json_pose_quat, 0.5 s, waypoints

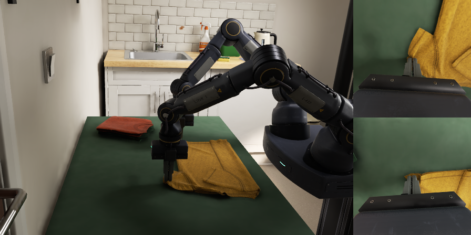R 512 -208 17, 0 0 -100, -100 2 0, 1. L 593 109 24, 1 0 -100, -100 1 -1, 2. Base. Camera 725 1060 551, -15 -94 -32, -99 14 4
{"right": {"position": [0.512, -0.208, 0.017], "rotation": [0.000, -0.700, 0.714, -0.002], "gripper": 0.001}, "left": {"position": [0.593, 0.109, 0.024], "rotation": [0.002, -0.702, 0.712, -0.003], "gripper": 0.002}, "base": [0.000, 0.000, 0.000]}

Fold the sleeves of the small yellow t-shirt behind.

{"right": {"position": [0.506, -0.208, 0.033], "rotation": [0.016, -0.702, 0.712, -0.013], "gripper": 0.000}, "left": {"position": [0.578, 0.110, 0.073], "rotation": [0.016, -0.703, 0.711, -0.016], "gripper": 0.000}}
